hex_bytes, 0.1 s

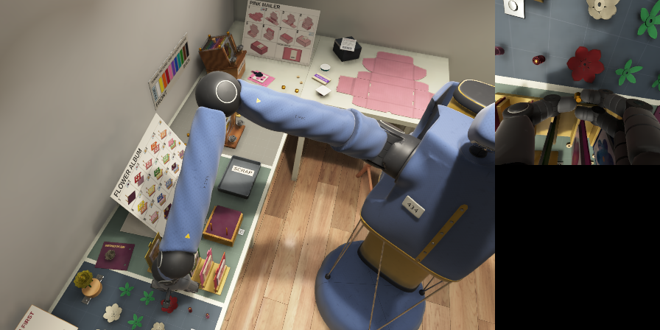R -225 1177 419, -6 98 17, -98 -8 16, 1, tips 0 -14 158, 15 14 160, -15 7 159. Base. Camera 1204, 1 78 62, 100 -1 0

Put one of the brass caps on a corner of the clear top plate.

80E81B71F800800800FFF800800800800800800800800800800800800
